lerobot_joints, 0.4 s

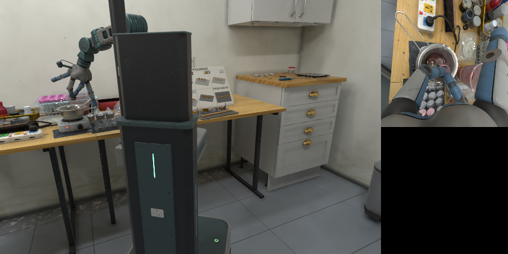R joints -87 19 -3 114 -16 42 78, 161 578 184, -1 49 -87, 100 5 1, 0, tips 0 -9 157, 121 0 141, 0 10 157, -121 0 141. Torso joints 450. Base. Camera -870 -289 391, 92 24 -31, 24 -97 -2
{"j1.pos": -86.6, "j2.pos": 19.0, "j3.pos": -3.5, "j4.pos": 113.6, "j5.pos": -15.6, "j6.pos": 41.5, "j7.pos": 78.0, "grip.pos": 0, "thumb_x.pos": 0.0, "thumb_y.pos": -8.8, "thumb_z.pos": 157.2, "index_x.pos": 120.6, "index_y.pos": 0.0, "index_z.pos": 141.3, "middle_x.pos": 0.0, "middle_y.pos": 9.7, "middle_z.pos": 156.9, "ring_x.pos": -120.6, "ring_y.pos": 0.0, "ring_z.pos": 141.3, "t1.pos": 450.3, "forward.pos": 0.0, "left.pos": 0.0, "turn_left.pos": 0.0}

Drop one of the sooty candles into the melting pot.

{"j1.pos": -89.5, "j2.pos": 17.6, "j3.pos": 1.3, "j4.pos": 116.3, "j5.pos": -11.9, "j6.pos": 33.9, "j7.pos": 78.4, "grip.pos": 0, "thumb_x.pos": 0.0, "thumb_y.pos": -7.4, "thumb_z.pos": 156.8, "index_x.pos": 120.1, "index_y.pos": 0.0, "index_z.pos": 141.9, "middle_x.pos": 0.0, "middle_y.pos": 8.0, "middle_z.pos": 156.5, "ring_x.pos": -120.9, "ring_y.pos": 0.0, "ring_z.pos": 141.1, "t1.pos": 450.4, "forward.pos": 0.1, "left.pos": 0.0, "turn_left.pos": 0.0}
